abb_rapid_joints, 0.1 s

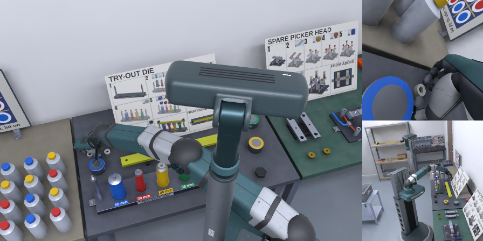R joints -84 67 52 23 -16, 140 768 1, 17 2 -98, -11 99 0, 18, tips 17 24 106, 17 70 108, 6 44 74. Torso joints 625. Base. Camera -392 78 1166, 56 30 -77, 46 -89 -1
MoveAbsJ [-83.7,67.1,51.5,23.3,-16.3], vmax, fine, tool0;
g_MoveTo 18.2;
Set_thumb [16.7,23.6,106.5];
Set_index [16.9,70.2,107.7];
Set_middle [6.2,43.5,74.2];
Set_torso [624.9];
Set_base [0.0,0.0,0.0];

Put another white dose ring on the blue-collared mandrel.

MoveAbsJ [-83.7,67.8,51.3,22.8,-16.2], vmax, fine, tool0;
g_MoveTo 18.4;
Set_thumb [16.7,23.5,106.5];
Set_index [17.0,70.0,107.6];
Set_middle [6.2,43.5,74.1];
